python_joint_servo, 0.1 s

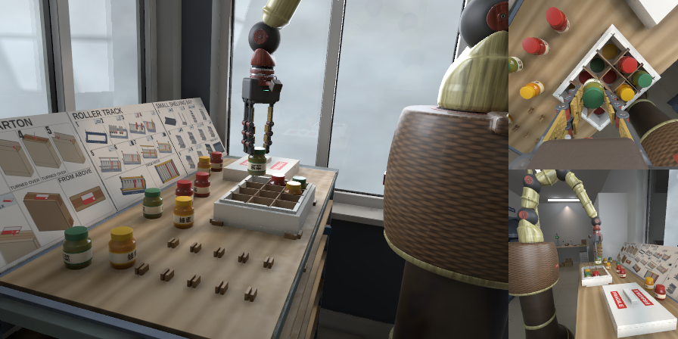R joints -10 16 41 95 0 27 46, 532 89 202, 1 0 -100, -58 -82 0, 39. Torso joints 418. Base. Camera 102 972 395, 43 -87 -26, -89 -46 6
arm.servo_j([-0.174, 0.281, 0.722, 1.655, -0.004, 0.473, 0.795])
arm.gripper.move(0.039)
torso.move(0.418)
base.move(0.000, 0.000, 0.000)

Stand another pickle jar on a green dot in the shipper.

arm.servo_j([-0.190, 0.189, 0.767, 1.777, 0.000, 0.409, 0.807])
arm.gripper.move(0.030)
